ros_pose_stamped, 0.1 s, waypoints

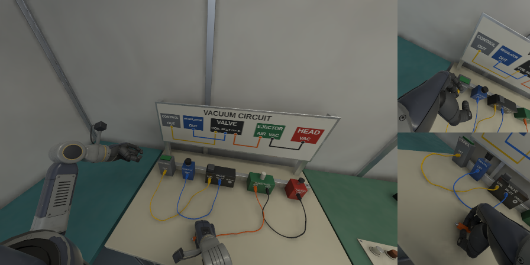R 315 67 -2, -4 14 -99, 96 28 0, 1, tips 18 35 106, 18 59 107, 6 43 65, -10 40 58, -22 40 53. L 471 340 275, 25 -78 -57, -83 -47 28, 15, tips 17 -26 106, 17 -68 108, 6 -43 74, -10 -40 66, -21 -39 60. Base. Camera 118 21 683, 80 17 -57, 21 -98 0
right_pose: {position: {x: 0.3149, y: 0.0668, z: -0.0022}, orientation: {x: -0.597, y: -0.799, z: -0.044, w: 0.056}}
right_gripper: {position: 0.0007}
right_thumb: {thumb_x: 0.0178, thumb_y: 0.0352, thumb_z: 0.1055}
right_index: {index_x: 0.0183, index_y: 0.0586, index_z: 0.1073}
right_middle: {middle_x: 0.0064, middle_y: 0.0432, middle_z: 0.0648}
right_ring: {ring_x: -0.0099, ring_y: 0.0404, ring_z: 0.0577}
right_little: {little_x: -0.0217, little_y: 0.0404, little_z: 0.0526}
left_pose: {position: {x: 0.4708, y: 0.3398, z: 0.2746}, orientation: {x: 0.797, y: -0.390, z: 0.319, w: 0.333}}
left_gripper: {position: 0.0146}
left_thumb: {thumb_x: 0.0168, thumb_y: -0.0258, thumb_z: 0.1063}
left_index: {index_x: 0.0172, index_y: -0.0679, index_z: 0.1078}
left_middle: {middle_x: 0.0064, middle_y: -0.0431, middle_z: 0.0738}
left_ring: {ring_x: -0.0097, ring_y: -0.0404, ring_z: 0.0658}
left_little: {little_x: -0.0209, little_y: -0.0389, little_z: 0.0599}
base: {forward: 0.0000, left: 0.0000, turn_left: 0.000}

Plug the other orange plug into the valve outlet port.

right_pose: {position: {x: 0.3153, y: 0.0659, z: -0.0032}, orientation: {x: -0.597, y: -0.799, z: -0.043, w: 0.057}}
right_gripper: {position: 0.0000}
right_thumb: {thumb_x: 0.0200, thumb_y: 0.0544, thumb_z: 0.0932}
right_index: {index_x: 0.0224, index_y: 0.0393, index_z: 0.0947}
right_middle: {middle_x: 0.0063, middle_y: 0.0443, middle_z: 0.0631}
right_ring: {ring_x: -0.0100, ring_y: 0.0407, ring_z: 0.0572}
right_little: {little_x: -0.0214, little_y: 0.0408, little_z: 0.0513}
left_pose: {position: {x: 0.4711, y: 0.3396, z: 0.2745}, orientation: {x: 0.797, y: -0.390, z: 0.319, w: 0.333}}
left_gripper: {position: 0.0153}
left_thumb: {thumb_x: 0.0167, thumb_y: -0.0258, thumb_z: 0.1063}
left_index: {index_x: 0.0171, index_y: -0.0685, index_z: 0.1087}
left_middle: {middle_x: 0.0064, middle_y: -0.0432, middle_z: 0.0732}
left_little: {little_x: -0.0206, little_y: -0.0389, little_z: 0.0600}
base: {forward: 0.0000, left: -0.0004, turn_left: 0.000}
